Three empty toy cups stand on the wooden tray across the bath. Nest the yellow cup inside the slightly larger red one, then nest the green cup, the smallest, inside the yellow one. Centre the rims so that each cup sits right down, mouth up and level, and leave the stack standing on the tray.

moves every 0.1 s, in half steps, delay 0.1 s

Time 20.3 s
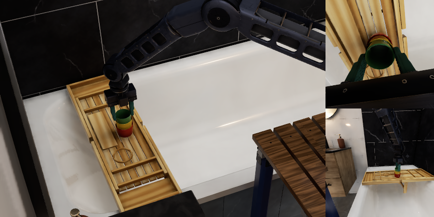C542 R447848627501600500593499536059e535709590

hold
R500496500
R500480500
R500456500
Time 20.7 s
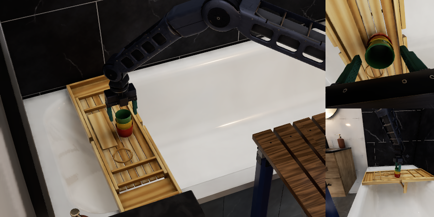C542 R447848627501600500593499536084e535709590

R500422500
R500398500
R500388500
R500398500
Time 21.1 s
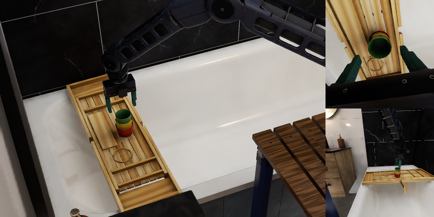C542 R447834627500600501593499536084e538701589

R500420500
R500444500
R500470500
hold
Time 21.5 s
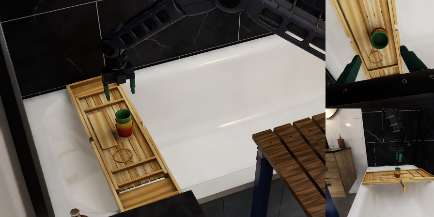C542 R447821627500600501593499536084e542691588

hold
R500498500
hold
hold
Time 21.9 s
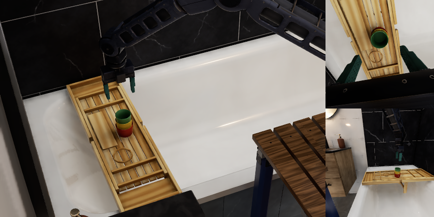C542 R447820627501600500593499536084e542691587

hold
hold
hold
hold
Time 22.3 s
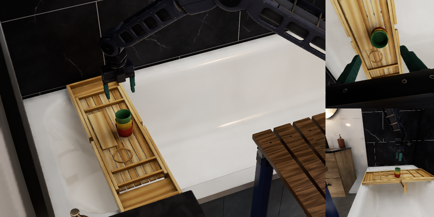C542 R447820627501600500593499536084e542691587

done
